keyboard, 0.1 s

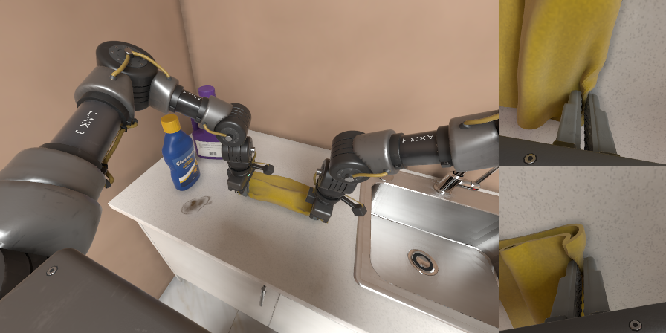R 205 539 355, 1 99 15, -39 14 -91, 5. L -16 538 447, 8 99 12, -40 14 -91, 6. Base. Camera 558, 0 68 73, 100 0 0

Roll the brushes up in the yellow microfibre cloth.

R> d3 r11 w4 k1 j1 x5 L> d1 r11 w5 k1 x6
